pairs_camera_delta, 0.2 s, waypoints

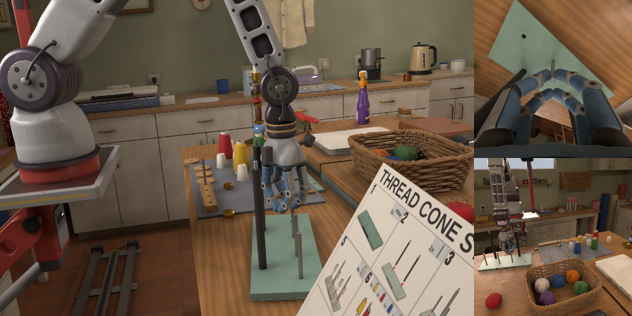R 104 97 937, 8 96 27, 62 16 -77, 4, tips 18 -9 146, 18 10 146, -18 5 146, -18 -6 146. Base. Camera 458, -8 -96 -27

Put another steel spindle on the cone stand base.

position x=+2 y=+8 z=+2 rotation rx=+0.2 ry=+0.1 rz=-0.1 grip=-4 thumb thumb_x=+0 thumb_y=+5 thumb_z=-2 index index_x=+0 index_y=-9 index_z=-3 middle middle_x=+0 middle_y=-10 middle_z=-5 ring ring_x=+0 ring_y=+10 ring_z=-5 | base forward=+0 left=+0 turn_left=+0.0
